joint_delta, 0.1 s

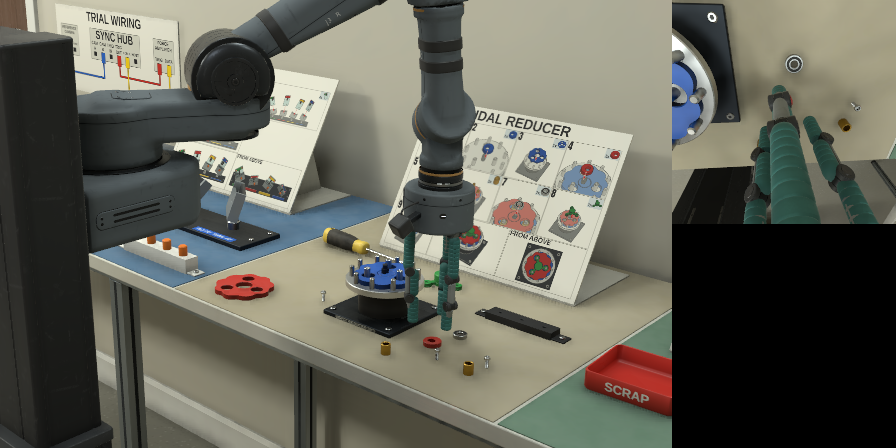R joints 32 1 50 125 0 6 -79, 447 -240 53, 0 0 -100, 69 -72 -1, 46. Torso joints 893. Base. Camera -650 -1079 655, 69 65 -32, 69 -72 1

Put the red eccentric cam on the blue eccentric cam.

R499501503503506488507494 B500500500
